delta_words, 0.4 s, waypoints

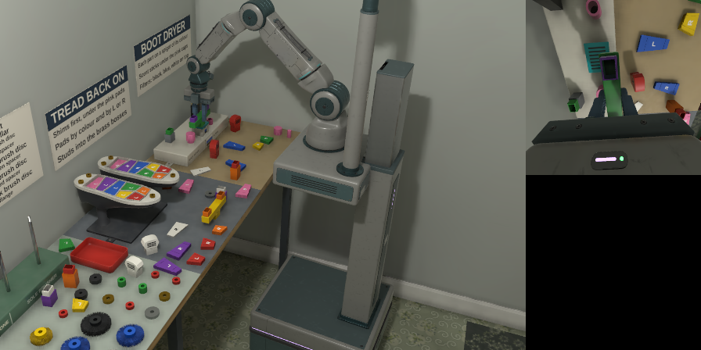R -220 1022 2097, 0 100 0, 94 0 -33, 26. Base. Camera 1174, 2 52 85, 100 -3 0

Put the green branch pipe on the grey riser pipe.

R left 88 up 17 near 25 cw 1 close 26 B500500500
